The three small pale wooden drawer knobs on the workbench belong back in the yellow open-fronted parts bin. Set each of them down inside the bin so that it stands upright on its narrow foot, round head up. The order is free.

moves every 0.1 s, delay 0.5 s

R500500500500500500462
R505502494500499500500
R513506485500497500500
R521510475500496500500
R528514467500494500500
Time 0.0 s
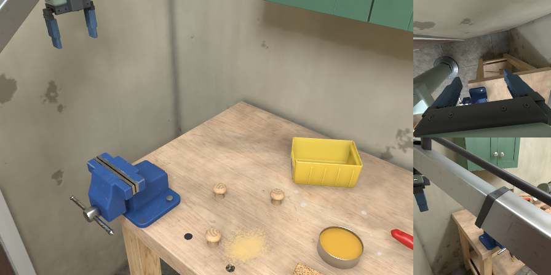C534 R411582488500600501567499574094e404535466

R533516462499493500500
R533516461499493499500
R533516461500494499500
R533517461500494500500
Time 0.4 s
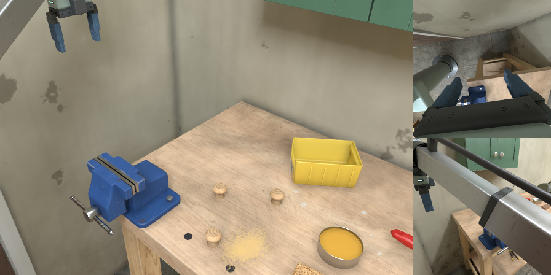C534 R415583484500600501565499576089e407536463

R533517462499493500500
R533517461499493499500
R532516462499493499500
R532517462500493499500
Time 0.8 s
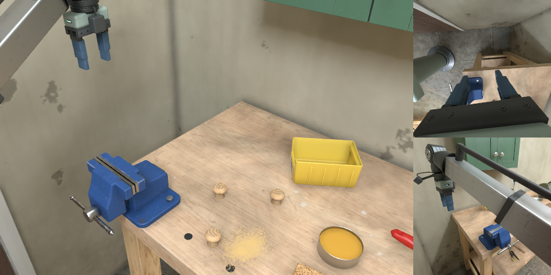C534 R431591466501600501556499583056e421544445

R533517462500494499500
R533517462499494500500
R533518461499493500500
R532519462500493499500
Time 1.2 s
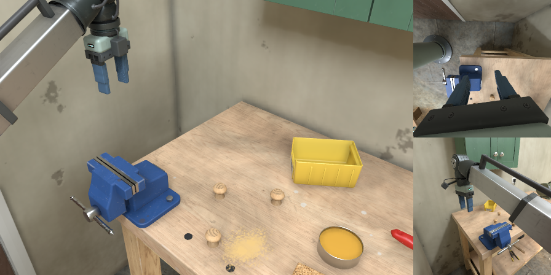C534 R446599449501600500547500588056e433551429

R533519461500493499500
R533519462499493499500
R532520462499494499500
R532520463499494499500
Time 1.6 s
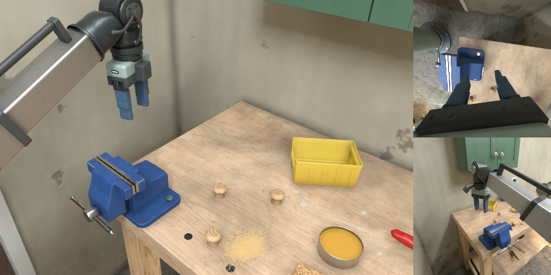C534 R460606432501600500538500592056e445558414

R531520464500493499500
R531522463500493500500
R531524463499493500500
R531524465499494499500
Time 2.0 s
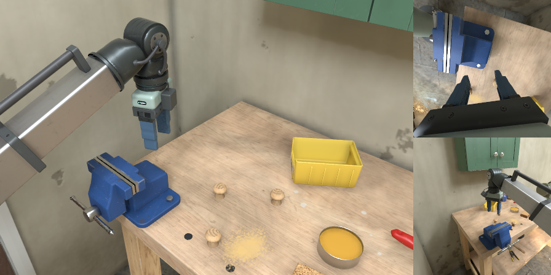C534 R475615416502600500529500596056e457566399

R530527466500494499500
R528530467500494499500
R521529475499496499500
R514526484
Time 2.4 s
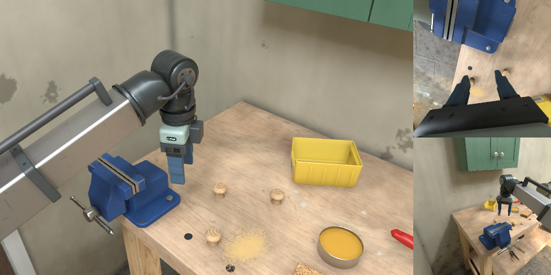C534 R488625400502600500518500598056e469575385

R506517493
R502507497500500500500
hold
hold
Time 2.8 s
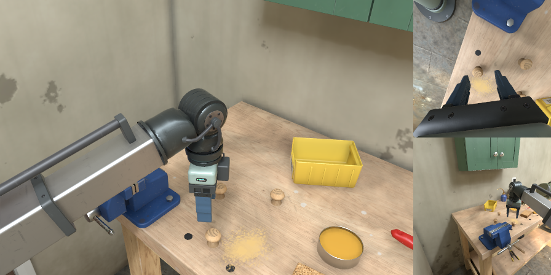C534 R500637386503600500510500599056e478586373

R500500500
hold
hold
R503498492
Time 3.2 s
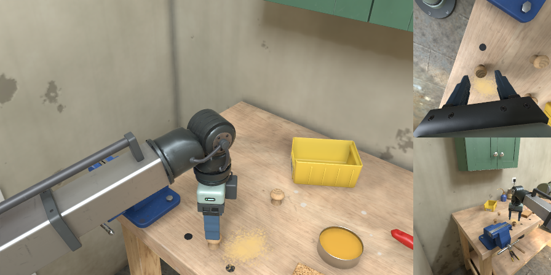C534 R502642384503600500510500600056e480590372

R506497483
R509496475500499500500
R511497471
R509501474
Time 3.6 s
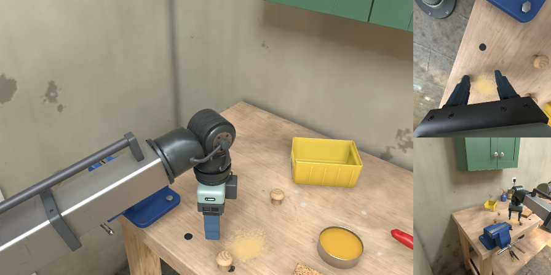C534 R502642384503600499510500600056e479590372

R506505484
R503504492
hold
hold
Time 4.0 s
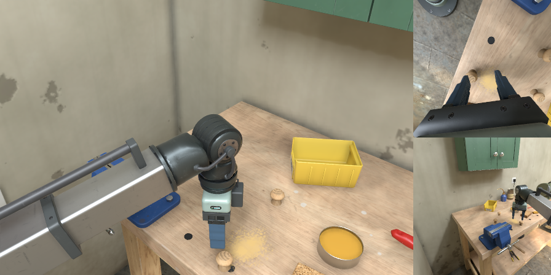C534 R506640375503600500509500600056e483589363

hold
R500510500
R499520500
R499523500
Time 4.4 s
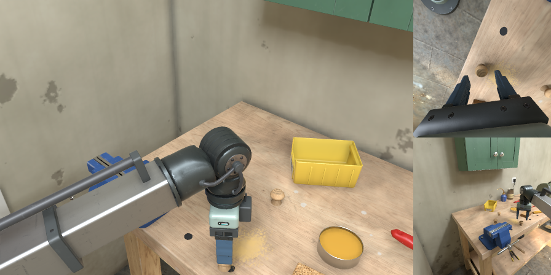C534 R507642370503600500509500600056e484590359

R499520499500500500460
R500517499500500500460
R500513500500500500460
R500507500
R500502500500500500460
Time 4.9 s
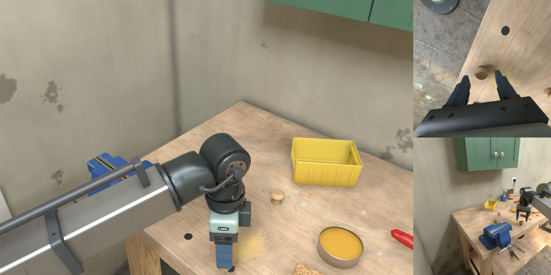C534 R507647370503600499509500600056e484596359

R500500500500500500460
R500500500500500500466
hold
hold
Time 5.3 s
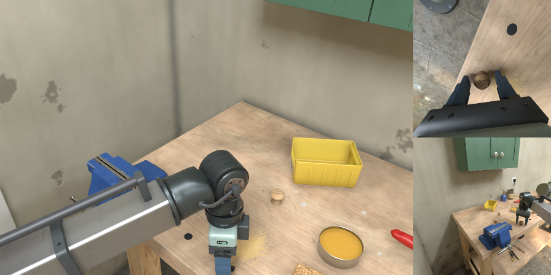C534 R507654370503600499509500600046e483601359

R502488502
R506476506
R515469514
R525467523
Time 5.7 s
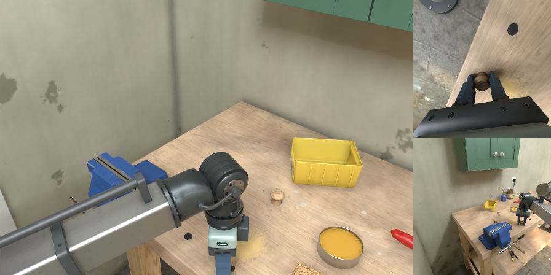C534 R507654370503600499509500600032e483601359

R532471529
R534477532
R536482533
R538484535
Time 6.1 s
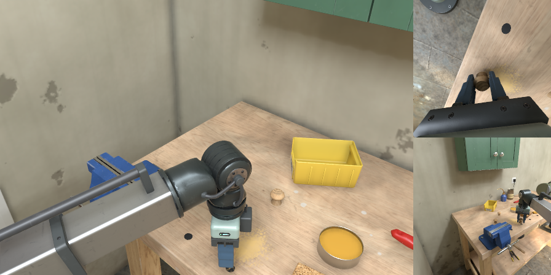C534 R510646373503600499509500600032e487593362

R537487534
R538489536
R539491536
R538493535
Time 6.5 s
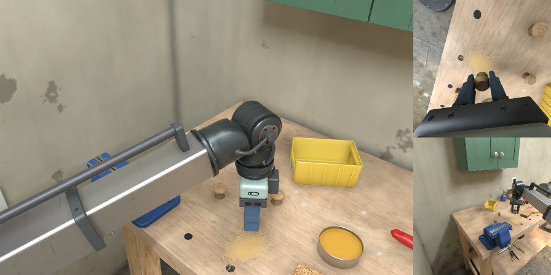C534 R525635387503600499509501600032e502583375

R539494535
R538496535
R539497536
R539498537
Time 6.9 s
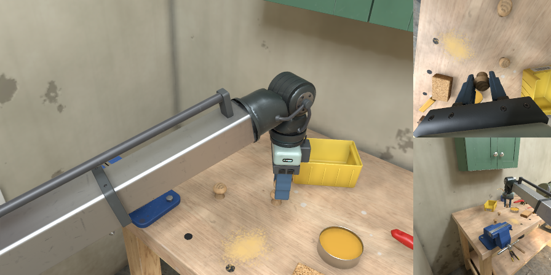C534 R541630402503600499509501600032e519578390

R539500536
R539502536
R538503534
R537505533
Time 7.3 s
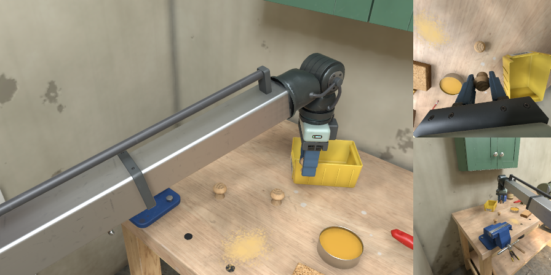C534 R558628418503600499509501600032e536576406

R529509527
R518511518
R509507509
hold
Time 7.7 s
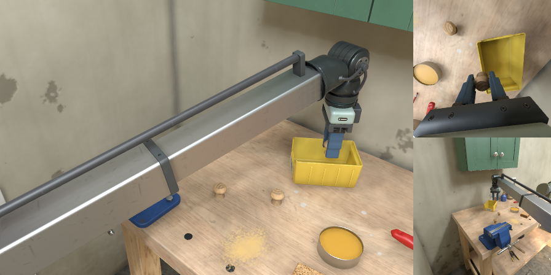C534 R573628432503600499509501600032e549575418

hold
hold
R499512500500501500500
R499526500
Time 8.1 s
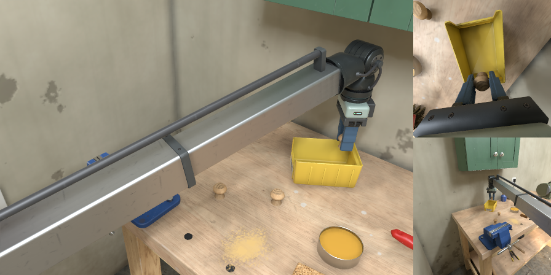C534 R584632442503600499509501600032e561578429

R500537500500501500500
R500541500
R500535500
R499523500
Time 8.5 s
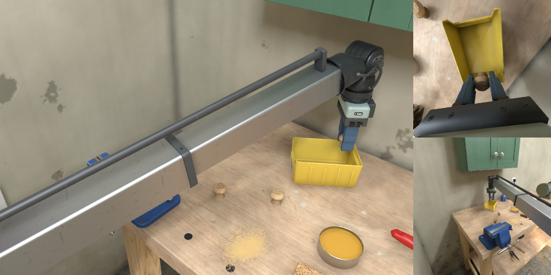C534 R584634443503600499510500600032e562581429

R500513500
R500505500500500500514
R500502500
hold
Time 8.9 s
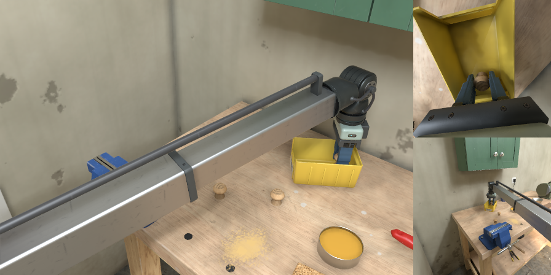C534 R584650443503600499511500599032e561595429

hold
hold
hold
R500489500
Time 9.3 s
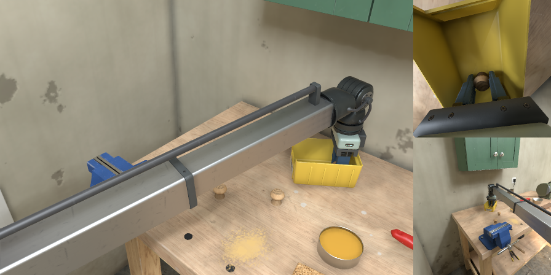C534 R584653443503600499511500599037e561599429

R500478500
R500465500
R498457499
R490458494
R479466488500500500510
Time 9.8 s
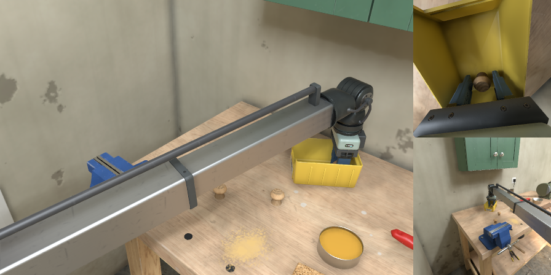C534 R584654443503600499511500599046e561599429

R467480481500500501500
R460493477
R458502475500500501500
R456506474
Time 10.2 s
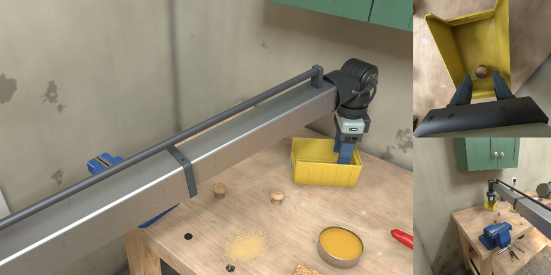C534 R583637442503600499511500599046e560582428

R456510474500500501500
R458513476500500502500
R460517476
R462521478
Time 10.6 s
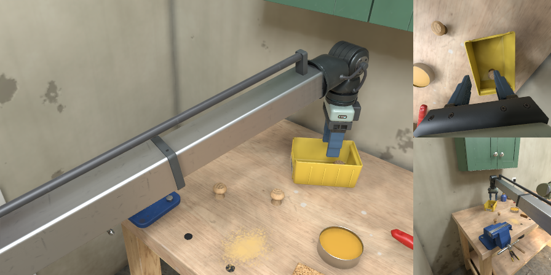C534 R569630434503600500511500599056e545578419

R473522485
R486520492500500501500
R495512496
hold
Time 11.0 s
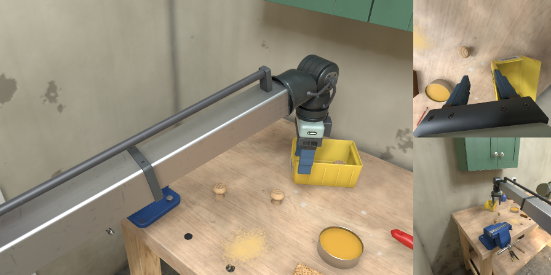C534 R552634424501600500510500599056e531581410

hold
hold
R499508500
R499516500
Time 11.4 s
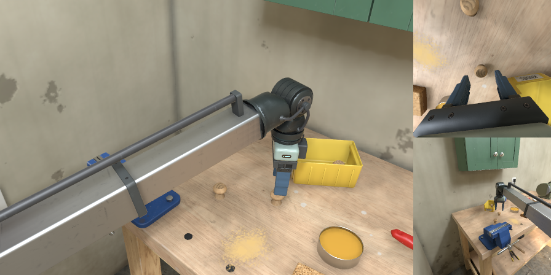C534 R540644416500600500511500599056e519590403

R500518501
R500516501500500500460
R500513500500500500460
R500511500500500500460
R500507500
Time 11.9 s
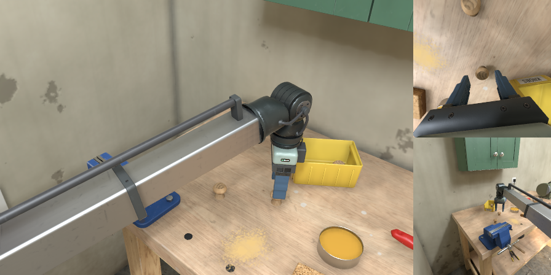C534 R540646416500600500511500599056e519593403

R500502500500500500460
R500500500500500500462
hold
hold
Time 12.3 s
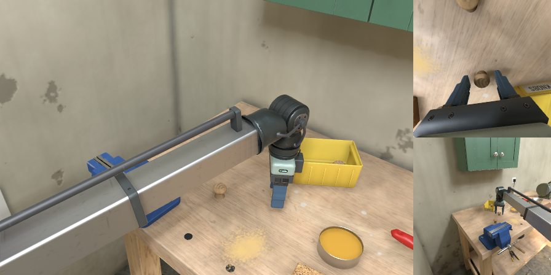C534 R540653416500600500511500599051e519599403

hold
hold
R501488501
R504474502
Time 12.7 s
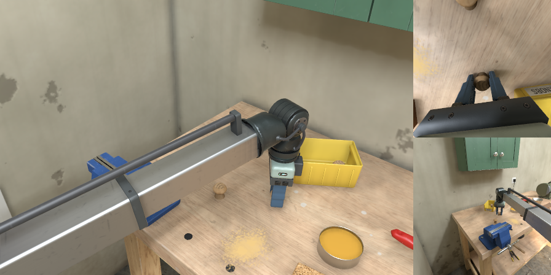C534 R540654416500600500511500599033e519599403

R510463508
R518458514
R526461521
R532468526
R537476530
R539483531
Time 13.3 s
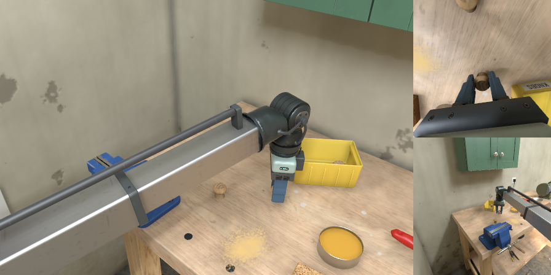C534 R540648417500600500511500599033e520595403

R541492533
R540500532
R529509523
R519513515
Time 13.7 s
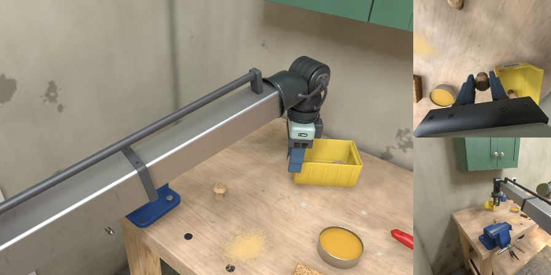C534 R553631427500600500511501599033e535577415

R508509507
hold
R500500500
hold
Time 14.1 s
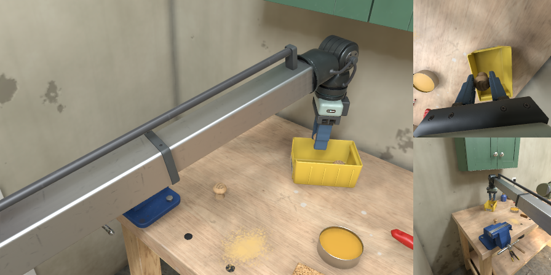C534 R570628441499600499511501599033e551576428

R500502500
R499512500
R499524500
R499536500
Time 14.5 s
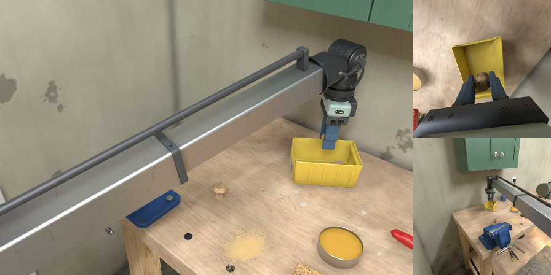C534 R573631444500600500511500599033e553578430

R500541500
R500535501
R500524500
R500514500
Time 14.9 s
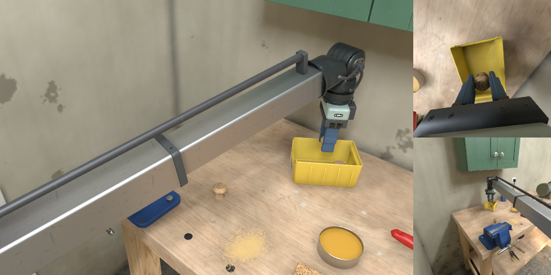C534 R573637444500600500511500599033e553583430

R500507500500500500513
hold
hold
hold
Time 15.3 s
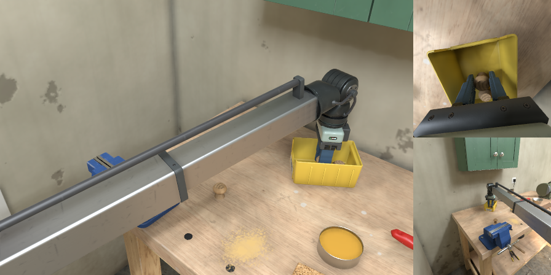C534 R573651444500600500511500599033e552597430

hold
hold
hold
hold
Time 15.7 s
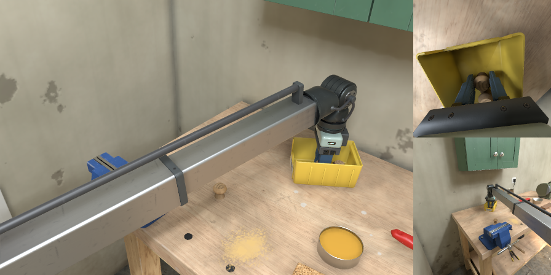C534 R573653444500600500511500599043e552598430

R500489500
R500477500
R497464499
R492457497500500500510
R478459493
R464470488
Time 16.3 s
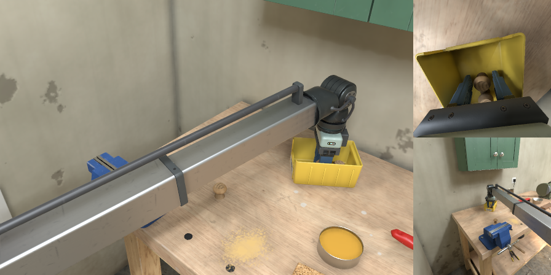C534 R573653444500600500511500599046e552598430

R455482485
R451491484
R449497484
R450501484
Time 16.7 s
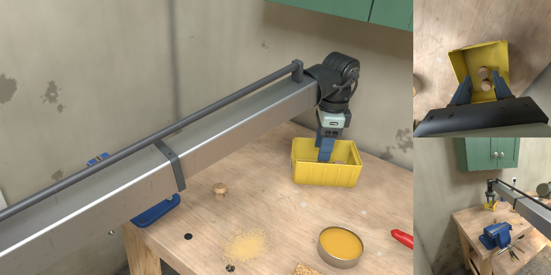C534 R570636443500600500511500599046e551585429

R450505484
R450507484
R451511484
R453514484
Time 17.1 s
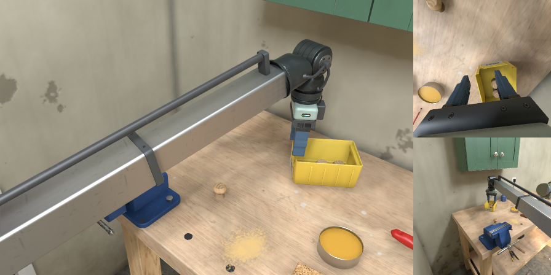C534 R547629435500600500511500599056e528577421

R453517484
R455520486
R468521490
R481519494
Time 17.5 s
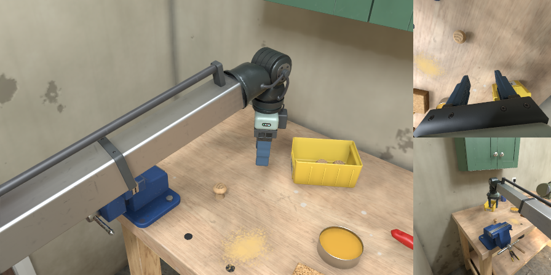C534 R526632428500600500511500599056e506580413

R492512497
hold
hold
hold
